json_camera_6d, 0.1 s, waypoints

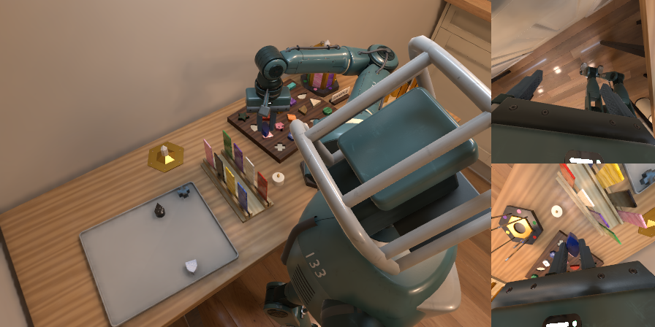R 55 -104 1007, -1 62 78, -100 5 -6, 22. L -111 471 506, 0 62 78, 10 -78 62, 110. Base. Camera 922, 0 -62 -78
{"right": {"position": [0.055, -0.104, 1.007], "rotation": [0.073, 0.779, -0.622, -0.997, 0.048, -0.057], "gripper": 0.022}, "left": {"position": [-0.111, 0.471, 0.506], "rotation": [-0.995, -0.080, 0.060, 0.100, -0.780, 0.617], "gripper": 0.110}, "base": [0.000, 0.000, 0.000]}

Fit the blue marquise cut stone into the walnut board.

{"right": {"position": [0.110, -0.146, 1.045], "rotation": [-0.309, 0.748, -0.588, -0.951, -0.248, 0.185], "gripper": 0.000}, "left": {"position": [-0.112, 0.471, 0.506], "rotation": [-0.995, -0.080, 0.060, 0.100, -0.780, 0.618], "gripper": 0.110}, "base": [0.000, 0.000, 0.000]}
